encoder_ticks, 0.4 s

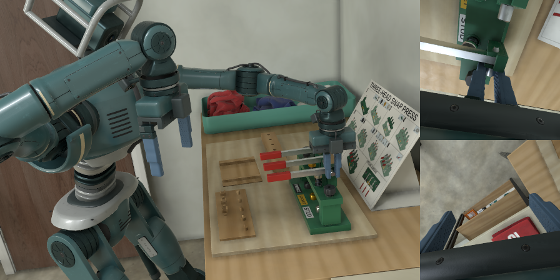R joints 129 57 -100 108 -62 105 -127, 384 -260 410, 0 0 -100, 0 100 0, 110. L joints 81 22 -82 56 81 -89 -33, 605 175 161, 0 -1 -100, 91 41 0, 13. Torso joints 422. Base. Camera 763 -889 735, -40 83 -39, 92 38 -12
3517,2698,909,3278,1337,3243,601,110,2972,2297,1119,2682,2967,1035,1676,13,422,0,0,2048

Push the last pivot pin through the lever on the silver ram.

3517,2697,909,3278,1338,3243,602,110,2971,2298,1120,2682,2967,1035,1675,26,422,0,0,2048
